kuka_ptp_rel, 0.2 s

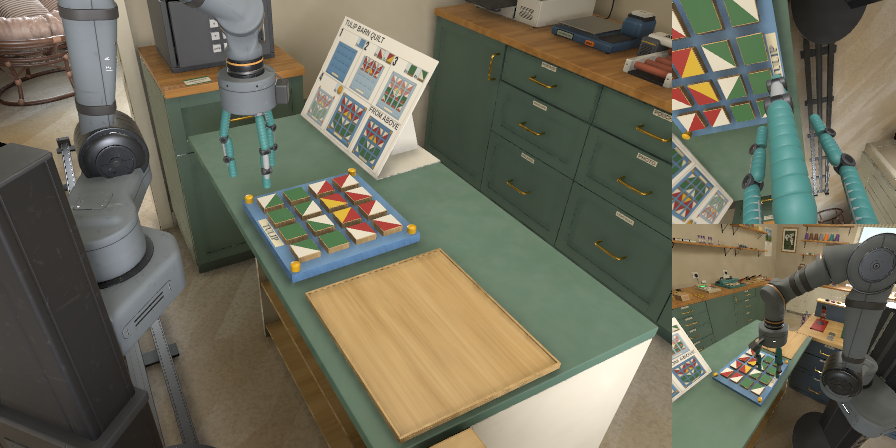R joints -26 68 -1 125 -17 65 39, 385 -96 142, 1 0 -100, -99 17 -1, 78. Torso joints 733. Base. Camera -411 -568 671, 76 29 -58, 36 -93 0

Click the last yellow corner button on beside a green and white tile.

PTP_REL {A1 2.81, A2 0.76, A3 -2.96, A4 -2.08, A5 -2.11, A6 6.15, A7 -5.57}
GRIP(99.7)
